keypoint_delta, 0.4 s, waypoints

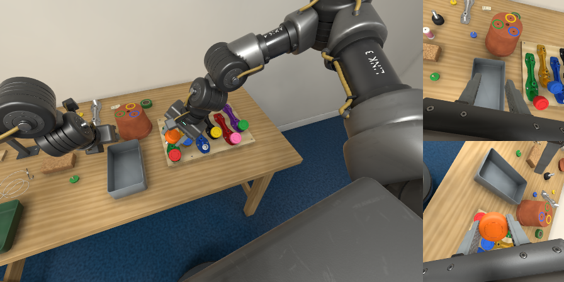R -126 434 390, -57 82 9, -73 -55 40, 47. L -332 433 382, -16 77 62, 97 0 24, 46. Base. Camera 624, 0 76 65, 100 0 0

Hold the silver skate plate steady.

R499499500492494504508507495 L499500499500500500500500501 B602508595
